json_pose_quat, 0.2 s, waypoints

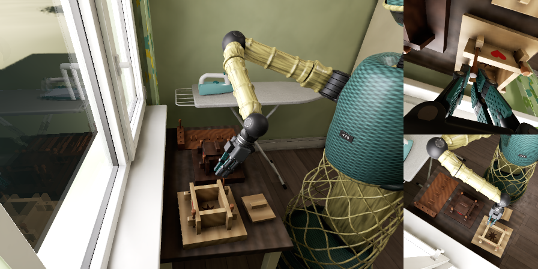R 708 -87 933, 47 -10 -87, 18 98 -1, 14. Camera 1026 526 1557, -29 -78 -55, -94 35 1
{"arm": {"position": [0.708, -0.087, 0.933], "rotation": [0.249, 0.086, 0.964, -0.030], "gripper": 0.014}}

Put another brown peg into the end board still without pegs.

{"arm": {"position": [0.708, -0.086, 0.914], "rotation": [0.248, 0.085, 0.965, -0.029], "gripper": 0.000}}
